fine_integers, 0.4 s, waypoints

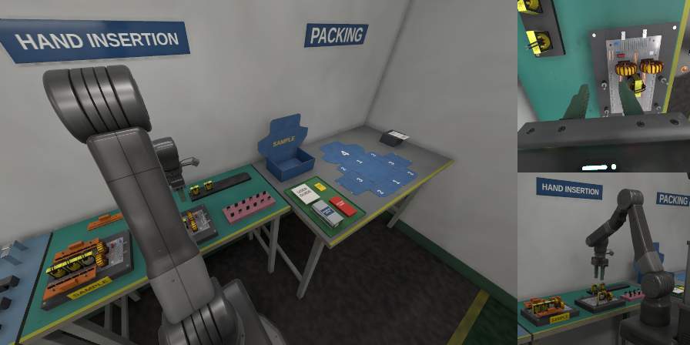R 539 -56 148, 0 0 -100, -100 1 0, 44. Base. Camera -95 -45 701, 67 -41 -62, -52 -85 0
53908,-5584,14807,22109,-22300,-79,4380,0,0,0

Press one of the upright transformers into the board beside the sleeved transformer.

64217,-11367,12326,22106,-22293,-39,4380,-19,-21,0
